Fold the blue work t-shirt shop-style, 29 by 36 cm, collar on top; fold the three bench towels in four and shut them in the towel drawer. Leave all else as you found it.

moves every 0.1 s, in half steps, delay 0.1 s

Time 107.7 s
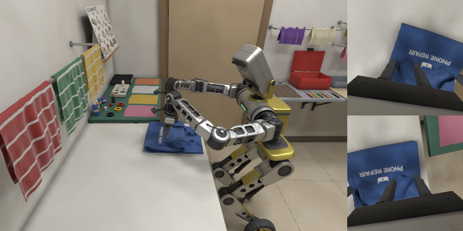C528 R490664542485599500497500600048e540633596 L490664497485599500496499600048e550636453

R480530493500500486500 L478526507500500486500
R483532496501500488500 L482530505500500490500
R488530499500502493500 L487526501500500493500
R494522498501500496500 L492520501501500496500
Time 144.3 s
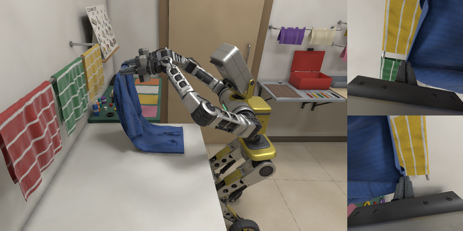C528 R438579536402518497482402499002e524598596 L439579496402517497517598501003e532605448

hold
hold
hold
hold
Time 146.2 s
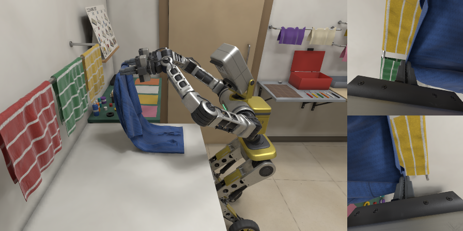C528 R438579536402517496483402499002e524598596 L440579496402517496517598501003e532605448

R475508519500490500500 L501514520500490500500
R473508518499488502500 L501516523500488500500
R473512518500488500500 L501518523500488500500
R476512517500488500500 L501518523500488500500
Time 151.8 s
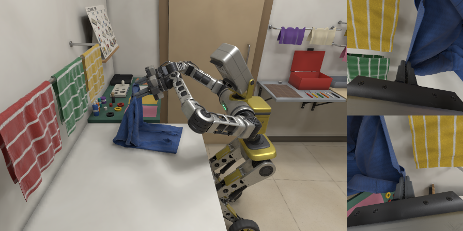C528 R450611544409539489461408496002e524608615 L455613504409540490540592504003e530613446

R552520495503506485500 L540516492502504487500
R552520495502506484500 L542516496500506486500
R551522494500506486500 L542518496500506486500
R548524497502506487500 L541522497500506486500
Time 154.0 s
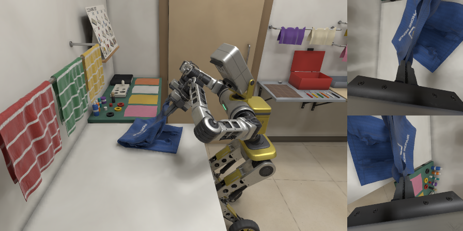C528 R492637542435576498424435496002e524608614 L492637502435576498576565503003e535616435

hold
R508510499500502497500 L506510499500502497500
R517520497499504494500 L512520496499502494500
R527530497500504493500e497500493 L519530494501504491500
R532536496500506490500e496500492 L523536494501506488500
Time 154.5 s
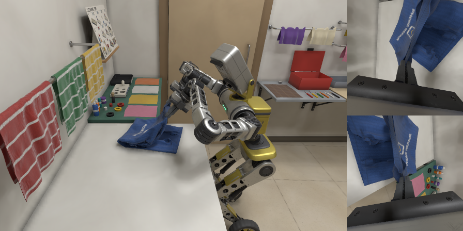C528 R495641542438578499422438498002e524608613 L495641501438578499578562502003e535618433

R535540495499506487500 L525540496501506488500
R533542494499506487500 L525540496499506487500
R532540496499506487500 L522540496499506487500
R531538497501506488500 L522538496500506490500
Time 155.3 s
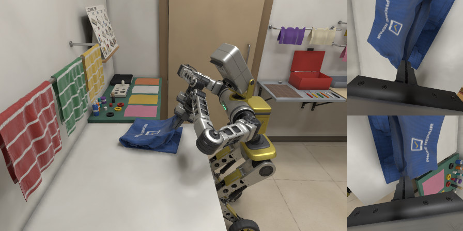C528 R508657540451587503413451505002e520612609 L504657500450587503587550495003e537625428

R525536496500506490500 L518536498500506490500
R522534496499504492500 L518534498499504492500
R521532498499504492500 L517532500499504492500
R520532499499504492500 L514532500499504492500
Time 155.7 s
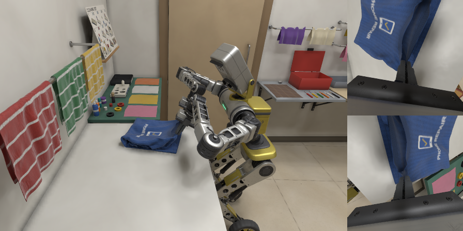C528 R513664539456590504411456509002e518616607 L508664500456590504589544491003e538629427

R517532500500504493500 L513530499499504492500
R516530502500504493500 L514528500499504494500
R514528500499504494500 L513528502499504494500
R513528502499504494500 L510526502499504494500
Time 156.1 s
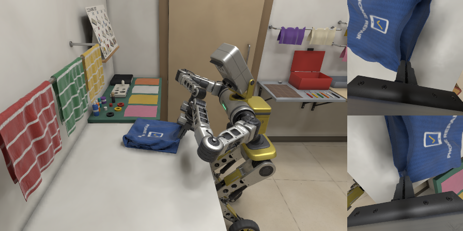C528 R517671539461592505409461512002e517619605 L511671500461592505591539488003e538633426

R513526502499504494500 L509524504500504493500
R512524501499504494500 L508524503500504493500
R509520501499502494500 L506520502
R505514503499502494500 L504512501500502497500
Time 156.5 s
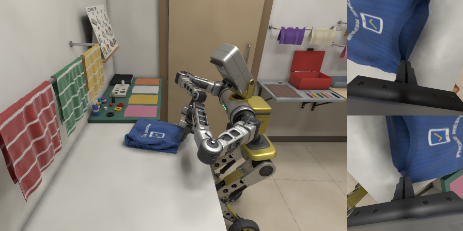C528 R519677539465594505408465515002e516622605 L513676500465594506593535486003e538635426

R503506502 L503506502
Re502494501
hold
R500500500
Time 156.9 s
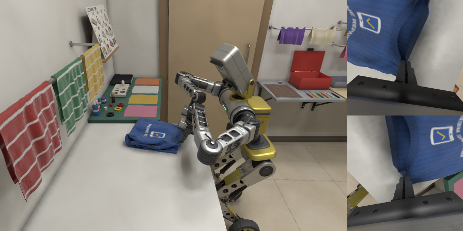C528 R520678540467594505407466515002e516623605 L513678501466594506593534485003e538636426

R500502500500500500510 L500500500500500500510
R503504500500500500506 L503504500498500499506
R506508499500500500511 L507508497498500499511
R510510500 L512510496
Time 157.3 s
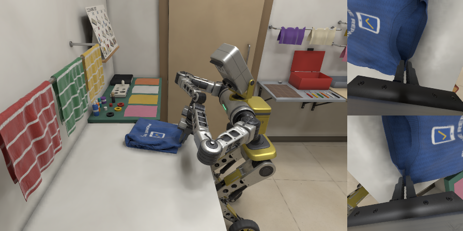C528 R520679540466594505407466515012e516623605 L514678501467594505593534485008e537637426

R516508499500500500519 L518508495500500497523e506496492
R518502498501500496500 L520502497499500494500
R517494497500498493503 L517492497499500492504
R510478497498500489500 L508476499498500489500
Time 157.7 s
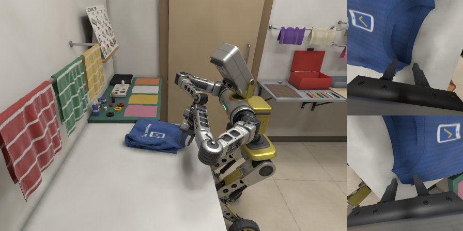C528 R524680539468595505406468515046e515623604 L517679500469595505594531485046e538636425

R501460498496500488504 L500462500498500489504
R497454500498500486500 L496452499498500489500
R494456501499500487505 L493450500498500486505
R487466501498500489500 L482456502499500487500
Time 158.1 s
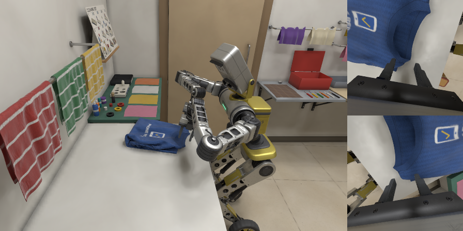C528 R524670539478598503404478515055e517621607 L517669499479598503596521484055e537631428

R480476501498500489505 L469466503498500489505
R472482502498500489500 L451472504497500490500
R463486504500500490505 L435476506497500490505e482478529
R458490504500500490500 L424480508498500489500e481480531
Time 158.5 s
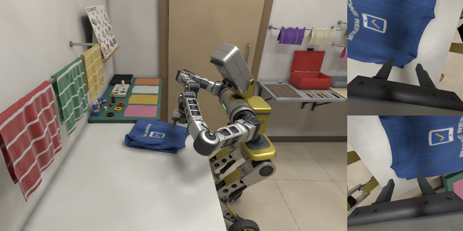C528 R518666540487599502402486516065e517621609 L507662500487599502598513484065e533627433

R455490505497500490505 L418480508500500490505e477482540
R453492504497500490500 L418486508499500492500e478476541
R455496505499500492500 L421492508497500493500e481472545
R457500502499500494500 L424498508
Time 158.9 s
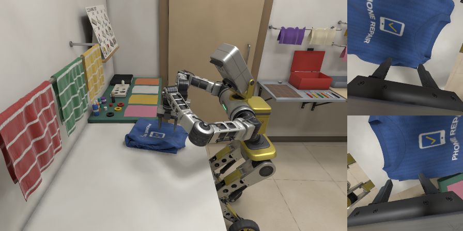C528 R509664540493600501401493516070e518623611 L492659502494600501599506484070e530624439

R457502502501500496505 L429500507500500500505
R457502502500500497500 L432504506500500500500
R459504503 L431506508
R457506502500500497500 L430506509500500500500
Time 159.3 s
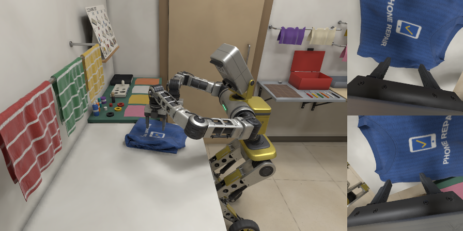C528 R500665541497600500401497516075e517625610 L476659503496600501599504484075e525622449

R456508501500500497504 L429506507500500500504
R456510501 L429510507
R457512502500500497500e496500488 L431512508
R463510501 L442512506
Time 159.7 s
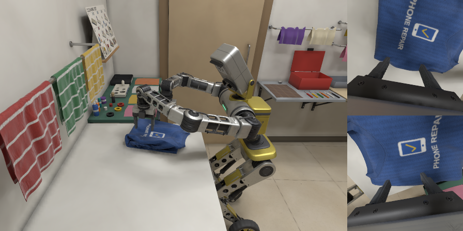C528 R490667541499600500401499515079e516626608 L461661505497600501599503484079e521622463

R473506500 L458512504
R487504501 L478508504
hold
hold
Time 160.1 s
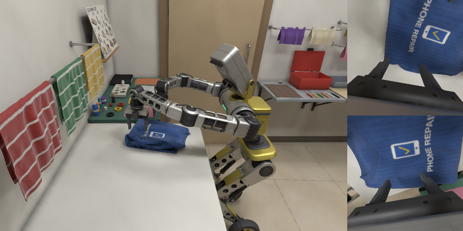C528 R486668541500600500401500516079e515626606 L454663506497600501599503484079e520623476

L498500499498498499500
R500500500
L500500500500500500500
hold
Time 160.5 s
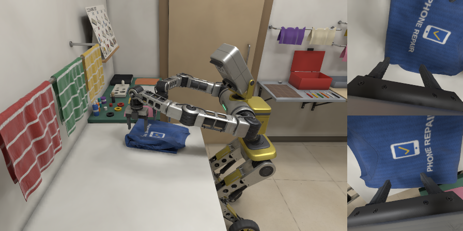C528 R486668542500600500401500516079e515626606 L454663506497600500599503484079e520623477

hold
R500512500 L500502503500500500505
R501524498 L500504503501500498512
R501536498 L498508503500500497500
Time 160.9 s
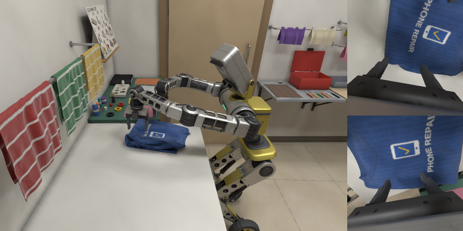C528 R486670541500600500401500516079e515627606 L454663506497600500599503484091e520623476

R500542500 L498512503500500497508
R500542500 L498516503500500497500
R498534499 L496518499
R500528500 L496518499
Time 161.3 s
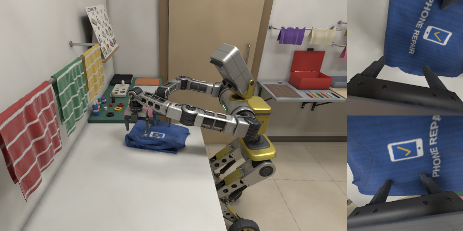C528 R486679541500600500401500516079e515632607 L453666507499600500599501484099e519625480

R500522500 L497520498
R500518500 L496524495
R500514500 L496528492
R500512500 L494528491
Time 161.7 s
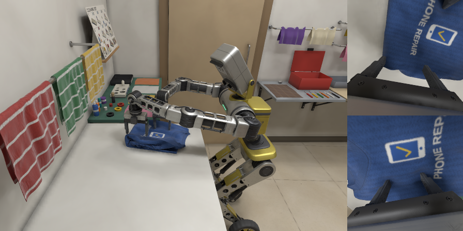C528 R486683541499600500401499516079e515634607 L453671506499600500599501484099e519627479

R500508500500502497500 L494526488
L495522487
L495520487
L495520487
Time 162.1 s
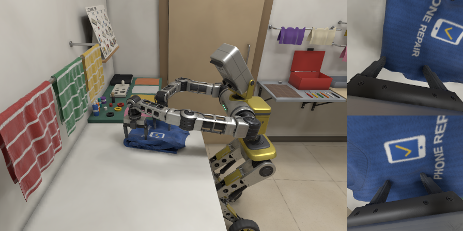C528 R485683541500600500401500516079e515635607 L452676503499600500599501484099e519630477

L495518487500500497500
L495516487
L496514492500500500500
L496512492
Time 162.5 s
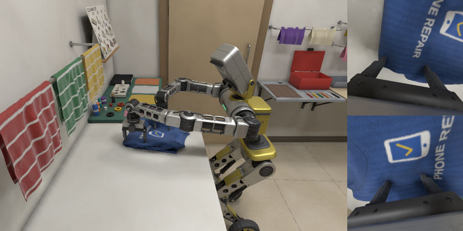C528 R485683541500600500401500516079e515635607 L451680501500600500599500484099e518632478

L497512493
L500510497
L498506499
L498504499
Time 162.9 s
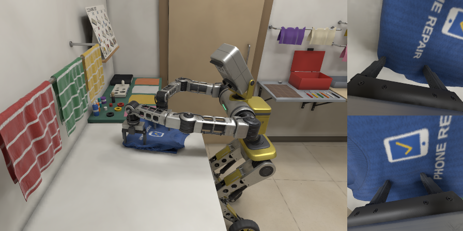C528 R485683541500600500401500516079e515635607 L450681500500600500599500484099e518633476

hold
hold
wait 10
L497506500
L497508500
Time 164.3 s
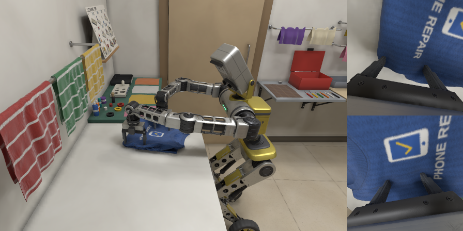C528 R485683541500600500401500516079e515635607 L450682500500600500599500484099e518633477

L498508499
hold
L498496499
L498482499
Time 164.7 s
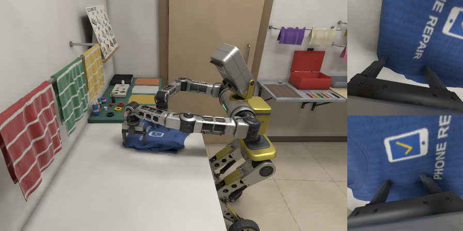C528 R485683541500600500401500516079e515635607 L450682499500600500599500484099e518633477

L499462502
L502450501500502500497
R502506501 L504450501500502500496
L510462500e503474482
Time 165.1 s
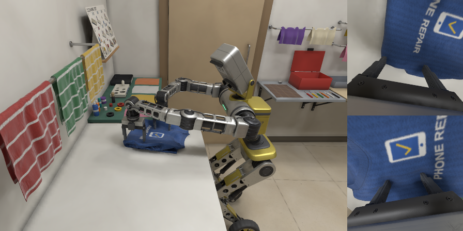C528 R485683541500600500401500516079e515635607 L450674500500600500599500484095e519630479

L523476502
L539486503
L551488504500500500495
L565488504
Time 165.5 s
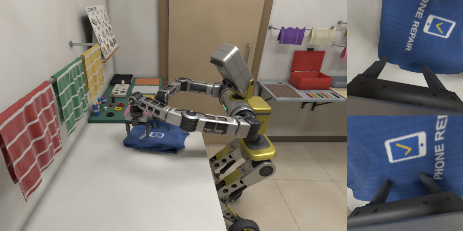C528 R485683541500600500401500516079e515634607 L457669500500600500599500483090e519626469

L578494504500500500496
L577498502e521498432
L571502503501500498496
L569504502
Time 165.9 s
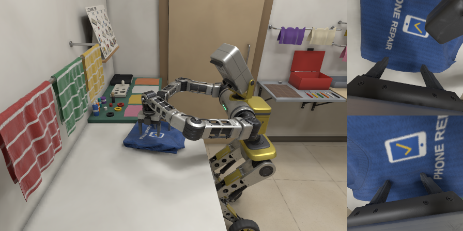C528 R486683541500600500401500516079e515635607 L472667501499600500599501484082e523626452

L565506502
L550508501
L533508501
L516504502
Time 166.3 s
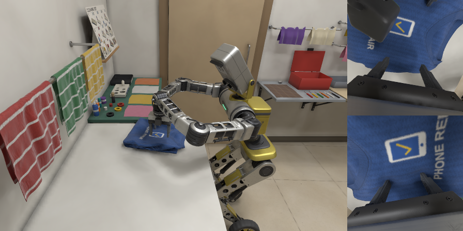C528 R486683541500600499401500516079e515635607 L486669501499600500599501484082e527627443

L504500501500500497497
L500500500500500497497
L499500502500500500500
hold
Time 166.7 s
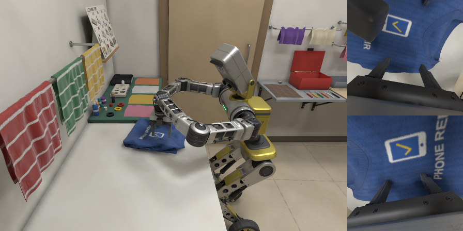C528 R486683541500600500401500516079e515635607 L486669501500600500599500484079e527627443

hold
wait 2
L500510497
L501518496
L503528492
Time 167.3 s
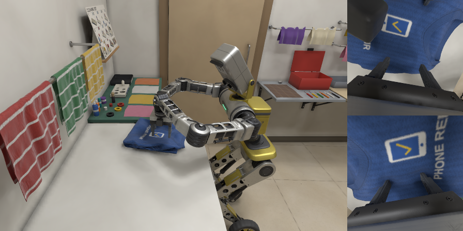C528 R486683541500600500401500516079e515635607 L486670501500600500599500484079e527628443

L503532492
L501532491
L502528490
L501526488
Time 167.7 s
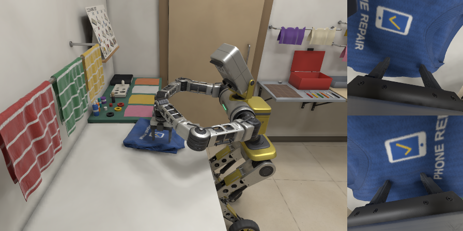C528 R486683541500600500401500516079e515635607 L487676499500600500599500484079e528631441

L499522487500498500500
L500518490e506498492
Re498498499 L501516491e505498493
L499512494e501508496
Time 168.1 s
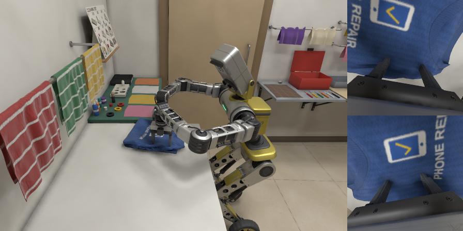C528 R486683541500600499401500516079e515635607 L487681497500600500599500484079e529632439

L500512497e501506498
L500512497
L498506499
hold
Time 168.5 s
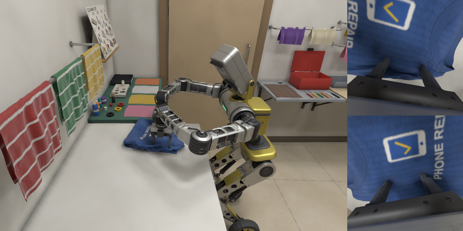C528 R486683541500600499401500516079e515635607 L487683496500600500599500484079e529634438

hold
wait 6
B501500500
B502500500
B502500500
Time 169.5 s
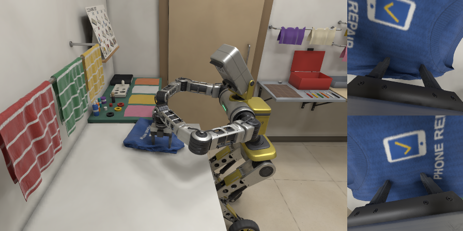C528 R485683541500600499401500516079e515635607 L487683496500600500599500484079e529634438

B502500500
B503500500
L498502499 B504500500
B504500500
